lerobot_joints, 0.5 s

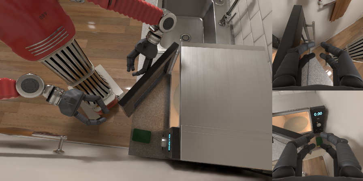R joints 126 24 -125 107 -130 32 -5, 627 7 325, 72 44 -53, 52 -86 0, 14, tips 18 -15 146, 18 15 146, -18 15 147, -18 -15 146. L joints 125 -14 136 95 -96 -96 -55, 532 224 254, 10 -74 -66, -99 -14 1, 14, tips 18 15 147, 18 -15 147, -18 -14 146, -18 14 146. Torso joints 537. Camera 792 59 867, -28 17 -94, 63 77 -4
{"right_j1.pos": 126.1, "right_j2.pos": 24.2, "right_j3.pos": -124.9, "right_j4.pos": 106.5, "right_j5.pos": -130.3, "right_j6.pos": 31.7, "right_j7.pos": -4.7, "right_grip.pos": 11, "right_thumb_x.pos": 18.2, "right_thumb_y.pos": -15.0, "right_thumb_z.pos": 146.5, "right_index_x.pos": 18.4, "right_index_y.pos": 14.7, "right_index_z.pos": 146.4, "right_middle_x.pos": -18.4, "right_middle_y.pos": 14.9, "right_middle_z.pos": 146.6, "right_ring_x.pos": -18.4, "right_ring_y.pos": -14.5, "right_ring_z.pos": 146.4, "left_j1.pos": 125.3, "left_j2.pos": -13.9, "left_j3.pos": 135.9, "left_j4.pos": 94.7, "left_j5.pos": -96.3, "left_j6.pos": -96.0, "left_j7.pos": -54.7, "left_grip.pos": 11, "left_thumb_x.pos": 18.4, "left_thumb_y.pos": 15.1, "left_thumb_z.pos": 146.8, "left_index_x.pos": 18.4, "left_index_y.pos": -14.7, "left_index_z.pos": 146.6, "left_middle_x.pos": -18.4, "left_middle_y.pos": -14.3, "left_middle_z.pos": 146.0, "left_ring_x.pos": -18.4, "left_ring_y.pos": 14.3, "left_ring_z.pos": 146.2, "t1.pos": 537.3}

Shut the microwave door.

{"right_j1.pos": 126.1, "right_j2.pos": 24.2, "right_j3.pos": -124.9, "right_j4.pos": 106.5, "right_j5.pos": -130.4, "right_j6.pos": 31.7, "right_j7.pos": -4.7, "right_grip.pos": 11, "right_thumb_x.pos": 18.2, "right_thumb_y.pos": -15.2, "right_thumb_z.pos": 146.5, "right_index_x.pos": 18.4, "right_index_y.pos": 15.0, "right_index_z.pos": 146.5, "right_middle_x.pos": -18.4, "right_middle_y.pos": 15.5, "right_middle_z.pos": 146.4, "right_ring_x.pos": -18.4, "right_ring_y.pos": -14.8, "right_ring_z.pos": 146.5, "left_j1.pos": 120.0, "left_j2.pos": -13.1, "left_j3.pos": 133.6, "left_j4.pos": 76.5, "left_j5.pos": -94.9, "left_j6.pos": -90.1, "left_j7.pos": -37.7, "left_grip.pos": 11, "left_thumb_x.pos": 18.4, "left_thumb_y.pos": 15.3, "left_thumb_z.pos": 146.6, "left_index_x.pos": 18.4, "left_index_y.pos": -14.6, "left_index_z.pos": 146.9, "left_middle_x.pos": -18.4, "left_middle_y.pos": -14.7, "left_middle_z.pos": 146.1, "left_ring_x.pos": -18.4, "left_ring_y.pos": 14.6, "left_ring_z.pos": 146.3, "t1.pos": 537.8}
